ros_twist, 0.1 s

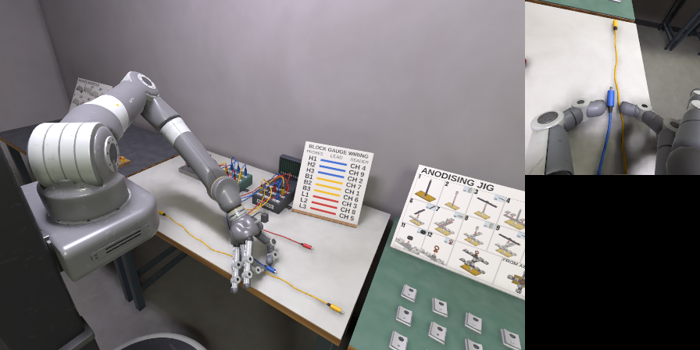R 397 -220 11, -7 -73 -68, -99 -4 14, 21, tips 0 -23 158, 30 125 157, 0 22 160, -30 122 159. Camera -100 -551 667, 70 52 -49, 61 -79 4

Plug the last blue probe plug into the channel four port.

twist: {linear: {x: 0.000, y: 0.000, z: 0.000}, angular: {x: 0.00, y: 0.00, z: 0.00}}
gripper: {position: 0.013}
thumb: {thumb_x: 0.000, thumb_y: 0.011, thumb_z: -0.001}
index: {index_x: 0.000, index_y: 0.000, index_z: 0.000}
middle: {middle_x: 0.000, middle_y: -0.013, middle_z: 0.000}
ring: {ring_x: 0.000, ring_y: 0.000, ring_z: 0.000}
